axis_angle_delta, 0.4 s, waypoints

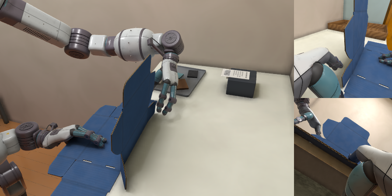R 490 360 757, 70 42 -58, 50 30 81, 119, tips 21 -14 152, 30 130 154, 6 131 154. L 514 642 853, -16 -54 -83, -94 33 -4, 119, tips 21 14 152, 30 -125 155, 6 -131 155. Base. Camera 1113 105 1370, -65 54 -53, 66 75 -5

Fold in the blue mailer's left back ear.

right position: 0.0 -0.1 -1.2; rotation: -0.53 0.84 -0.10 2.2; gripper: 10.9; thumb: 0.0 0.0 0.0; index: 0.0 -1.2 0.4; middle: 0.0 -1.6 0.1
left position: 0.7 1.4 -1.5; rotation: 0.80 -0.57 -0.18 14.1; thumb: 0.0 0.0 0.0; index: 0.0 -0.4 -0.1; middle: 0.0 0.0 0.0
base: 0.0 0.0 0.0
